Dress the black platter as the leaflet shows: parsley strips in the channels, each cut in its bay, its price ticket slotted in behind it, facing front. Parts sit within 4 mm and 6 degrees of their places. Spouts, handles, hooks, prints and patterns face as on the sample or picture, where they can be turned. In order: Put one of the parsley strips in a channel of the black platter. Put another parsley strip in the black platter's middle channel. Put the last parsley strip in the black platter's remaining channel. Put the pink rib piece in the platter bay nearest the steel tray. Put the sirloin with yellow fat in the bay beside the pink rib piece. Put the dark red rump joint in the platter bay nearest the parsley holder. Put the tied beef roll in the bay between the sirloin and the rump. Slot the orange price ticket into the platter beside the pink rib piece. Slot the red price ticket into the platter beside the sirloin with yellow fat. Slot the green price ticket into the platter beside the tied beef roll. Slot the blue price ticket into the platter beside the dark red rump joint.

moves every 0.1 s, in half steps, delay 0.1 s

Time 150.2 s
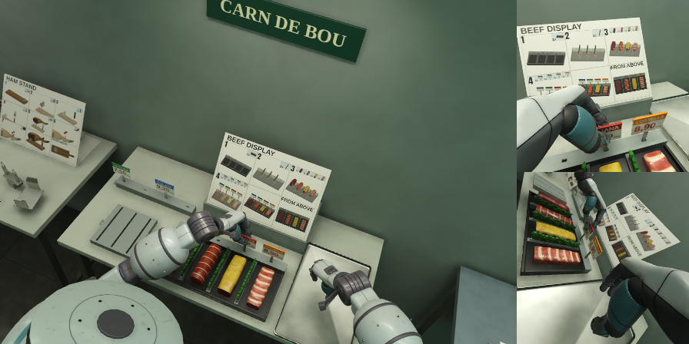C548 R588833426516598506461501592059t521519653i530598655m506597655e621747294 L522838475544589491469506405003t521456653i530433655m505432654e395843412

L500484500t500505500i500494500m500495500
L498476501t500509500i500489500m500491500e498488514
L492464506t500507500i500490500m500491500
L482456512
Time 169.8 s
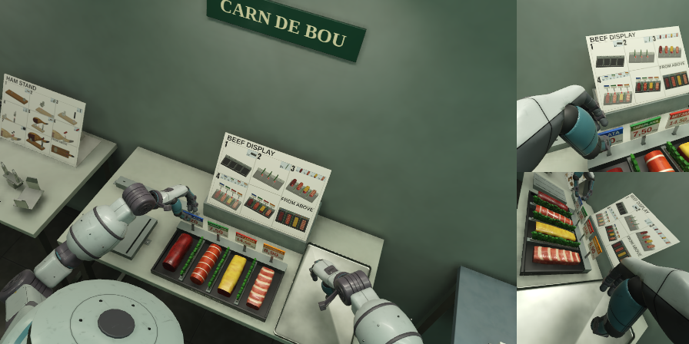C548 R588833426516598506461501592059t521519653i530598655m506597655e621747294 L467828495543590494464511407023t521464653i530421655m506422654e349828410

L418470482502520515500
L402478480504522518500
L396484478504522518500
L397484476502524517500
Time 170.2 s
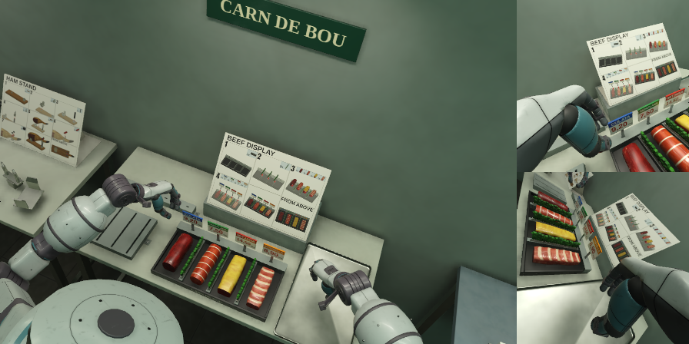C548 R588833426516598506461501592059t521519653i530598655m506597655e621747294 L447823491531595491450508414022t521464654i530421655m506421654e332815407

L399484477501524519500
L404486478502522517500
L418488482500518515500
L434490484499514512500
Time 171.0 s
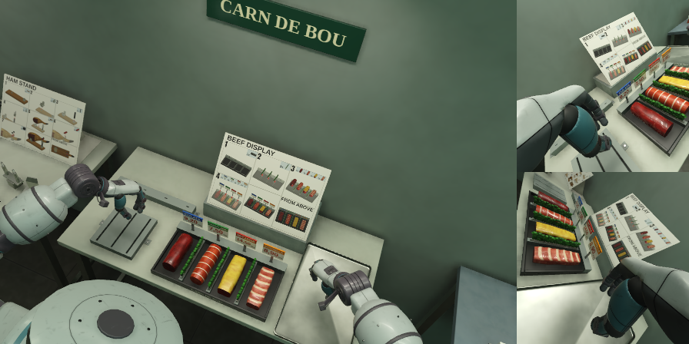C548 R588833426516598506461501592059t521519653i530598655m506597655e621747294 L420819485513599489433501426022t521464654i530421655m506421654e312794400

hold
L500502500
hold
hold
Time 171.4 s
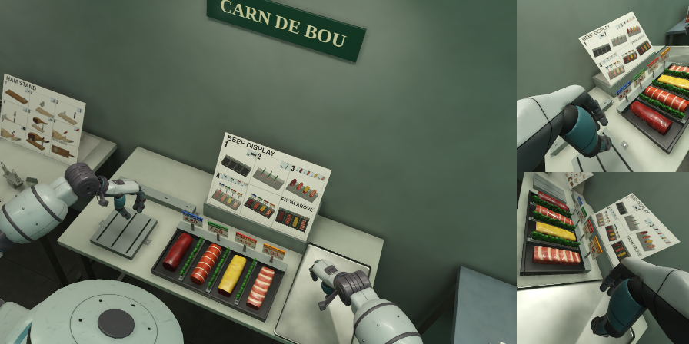C548 R588833426516598506461501592059t521519653i530598655m506597655e621747294 L420819485513599489432500426022t521464654i530421655m506421654e312794400

hold
hold
hold
hold
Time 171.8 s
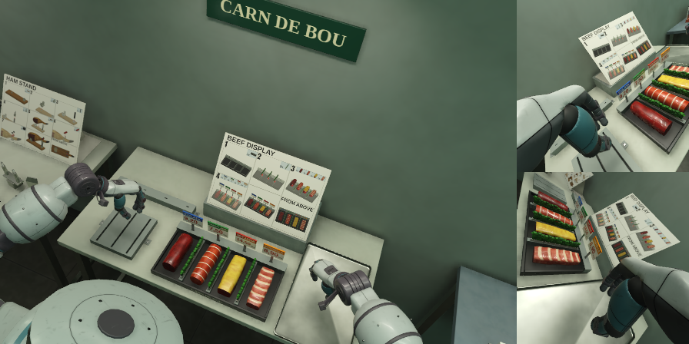C548 R588833426516598506461501592059t521519653i530598655m506597655e621747294 L420819485513599488432500426022t521464654i530421655m506421654e312794400

hold
hold
hold
hold
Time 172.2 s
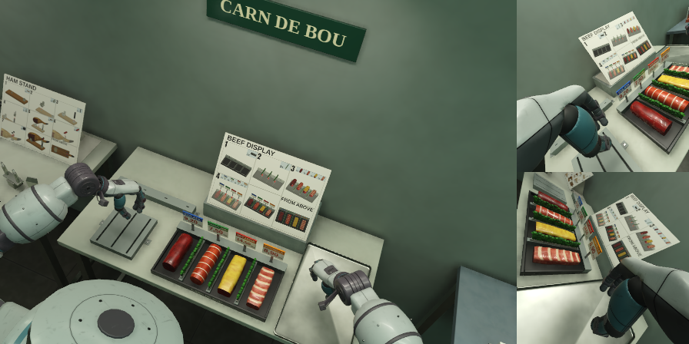C548 R588833426516598506461501592059t521519653i530598655m506597655e621747294 L420819485513599488432500426022t521464654i530421655m506421654e312794400

done
